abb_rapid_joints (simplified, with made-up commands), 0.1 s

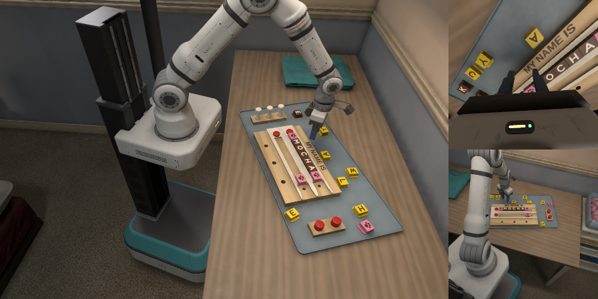R joints -21 35 108 0 37 29, 541 184 81, 0 0 -100, -13 -99 0, 39. Torso joints 479. Base. Camera 512 -708 826, -25 66 -71, 93 36 1
MoveAbsJ [-21.0,35.0,107.7,-0.3,37.2,28.7], v10, fine, tool0;
g_MoveTo 38.9;
Set_torso [479.3];
Set_base [0.0,0.0,0.0];

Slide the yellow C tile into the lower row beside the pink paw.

MoveAbsJ [-27.9,38.3,101.3,0.5,40.1,18.0], v400, fine, tool0;
Set_base [0.1,0.0,0.0];
